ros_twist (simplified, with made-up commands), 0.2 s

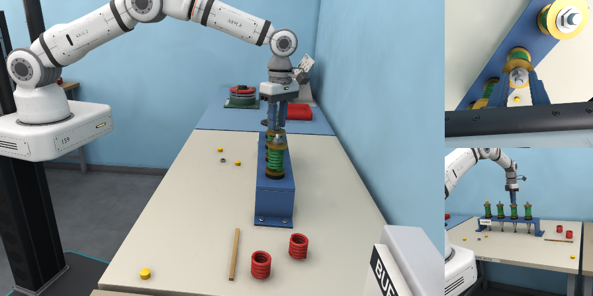R 761 167 217, 0 0 -100, -55 -84 1, 28. Base. Camera 928 -724 507, -32 87 -38, 94 35 1

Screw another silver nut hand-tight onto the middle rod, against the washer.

twist: {linear: {x: -0.004, y: 0.001, z: 0.003}, angular: {x: 0.00, y: 0.00, z: 0.02}}
gripper: {position: 0.000}
cmd_vel: {linear: {x: 0.000, y: 0.000}, angular: {z: 0.00}}
